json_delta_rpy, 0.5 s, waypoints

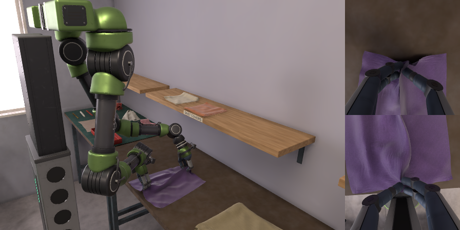R 289 -18 829, 19 -4 -98, 3 -100 5, 0, tips 0 -7 143, 12 6 145, -12 9 145. L 565 1 825, 21 5 -98, 4 -100 -5, 0, tips 0 7 143, 12 -7 146, -12 -13 146. Base. Camera -240 -1055 1607, 52 78 -33, 83 -56 0

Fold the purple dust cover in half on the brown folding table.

{"right": {"position": {"x": 0.1, "y": 0.0, "z": -0.1}, "thumb": {"thumb_x": 0.0, "thumb_y": 1.7, "thumb_z": -0.4}, "index": {"index_x": 0.0, "index_y": -2.5, "index_z": -0.6}, "middle": {"middle_x": 0.0, "middle_y": -0.7, "middle_z": -0.6}}, "left": {"position": {"x": 0.1, "y": -1.0, "z": 5.1}, "rotation": {"roll": 0.0, "pitch": 0.1, "yaw": 0.1}, "thumb": {"thumb_x": 0.0, "thumb_y": -3.2, "thumb_z": -0.8}, "index": {"index_x": 0.0, "index_y": 4.0, "index_z": -1.0}, "middle": {"middle_x": 0.0, "middle_y": 1.8, "middle_z": -0.9}}, "base": {"forward": 0.2, "left": 0.0, "turn_left": 0.0}}
